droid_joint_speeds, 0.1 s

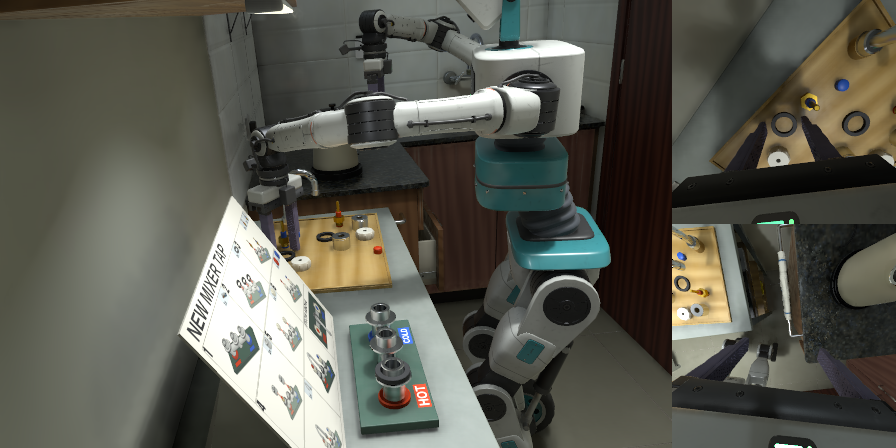R joints 120 53 -97 110 -67 100 -123, 400 -240 1070, 0 0 -100, 0 -100 0, 128. L joints 94 31 -107 70 99 -78 12, 570 224 866, 0 0 -100, -42 -91 0, 64. Torso joints 346. Base. Camera 188 1274 1367, 22 -90 -37, -98 -20 -9

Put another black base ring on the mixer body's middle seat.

[0.00, 0.00, 0.00, 0.00, 0.00, 0.00, 0.00, 0.00, -0.02, 0.00, 0.00, -0.01, -0.01, 0.02, 0.00, 0.50, 0.000, 0.000, 0.000, 0.00]
